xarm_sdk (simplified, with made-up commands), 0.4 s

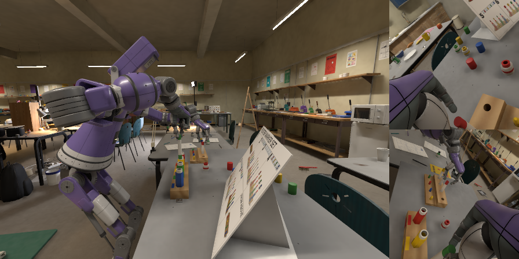R 403 -227 1049, 0 0 -100, 56 83 0, 5, tips 15 31 124, 16 57 126, 7 44 64, -10 42 58. L 536 130 943, 0 0 -100, -83 56 0, 16, tips 15 -25 125, 15 -69 125, 7 -43 74, -10 -40 66. Base. Camera 432 -963 1181, 5 99 -15, 100 -5 -1
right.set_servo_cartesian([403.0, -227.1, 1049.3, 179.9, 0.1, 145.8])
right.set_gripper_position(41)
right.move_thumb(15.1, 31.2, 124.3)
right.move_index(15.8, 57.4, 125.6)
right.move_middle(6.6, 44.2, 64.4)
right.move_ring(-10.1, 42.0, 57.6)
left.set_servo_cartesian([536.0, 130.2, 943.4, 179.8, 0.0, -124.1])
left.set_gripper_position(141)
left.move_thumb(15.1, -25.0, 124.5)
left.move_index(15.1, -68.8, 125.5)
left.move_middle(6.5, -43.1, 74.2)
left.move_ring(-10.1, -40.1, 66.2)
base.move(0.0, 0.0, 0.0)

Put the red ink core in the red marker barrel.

right.set_gripper_position(0)
right.move_thumb(15.9, 38.3, 122.7)
right.move_index(16.8, 50.2, 123.0)
right.move_middle(6.5, 44.2, 64.2)
right.move_ring(-10.1, 41.3, 58.3)
left.set_servo_cartesian([535.7, 130.1, 934.1, 180.2, 0.2, -124.2])
left.set_gripper_position(35)
left.move_thumb(15.1, -32.4, 124.5)
left.move_index(15.2, -61.0, 125.6)
left.move_middle(6.5, -43.1, 74.3)
left.move_ring(-10.4, -40.4, 65.7)
